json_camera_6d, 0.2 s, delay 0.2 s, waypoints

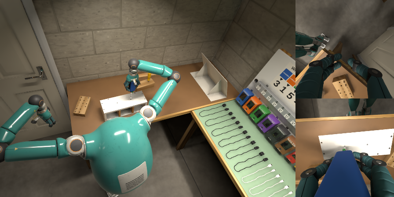R -121 -80 1311, -12 63 77, -93 21 -32, 35, tips 0 -26 145, 12 25 146, -12 27 146. L -651 161 1142, -13 62 77, -88 -43 20, 14, tips 0 16 146, 12 -15 147, -12 -15 147. Base. Camera 1234, 12 -63 -77
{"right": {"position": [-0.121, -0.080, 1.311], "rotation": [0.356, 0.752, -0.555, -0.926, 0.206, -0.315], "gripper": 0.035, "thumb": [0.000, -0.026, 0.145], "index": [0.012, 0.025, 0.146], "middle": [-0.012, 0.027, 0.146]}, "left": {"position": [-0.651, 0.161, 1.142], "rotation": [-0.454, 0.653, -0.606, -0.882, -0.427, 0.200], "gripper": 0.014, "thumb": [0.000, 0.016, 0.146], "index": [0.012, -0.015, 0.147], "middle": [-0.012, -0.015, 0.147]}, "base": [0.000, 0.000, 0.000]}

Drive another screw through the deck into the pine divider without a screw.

{"right": {"position": [-0.122, -0.073, 1.320], "rotation": [0.343, 0.753, -0.562, -0.932, 0.198, -0.304], "gripper": 0.021, "thumb": [0.000, 0.009, 0.128], "index": [0.012, -0.003, 0.135], "middle": [-0.012, -0.003, 0.134]}, "left": {"position": [-0.651, 0.159, 1.142], "rotation": [-0.454, 0.658, -0.601, -0.882, -0.425, 0.202], "gripper": 0.014, "thumb": [0.000, 0.016, 0.146], "index": [0.012, -0.015, 0.147], "middle": [-0.012, -0.015, 0.146]}, "base": [0.000, 0.000, 0.000]}
